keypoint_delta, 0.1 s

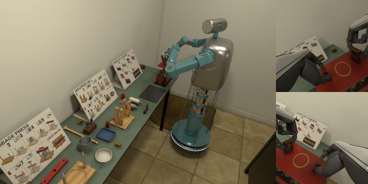R 406 913 2052, -15 95 -27, -88 0 47, 14, tips 16 27 125, 16 68 125, 6 44 63. L 340 912 1932, 14 95 27, 88 1 -47, 15, tips 15 -26 124, 15 -68 125, 6 -44 63. Base. Camera 1175, 4 56 83, 100 -7 0

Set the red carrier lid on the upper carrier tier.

R504502495489500507514500494t501516496i502485496m500500500 L504503496488500507514500493t501486496i502515496m500500500
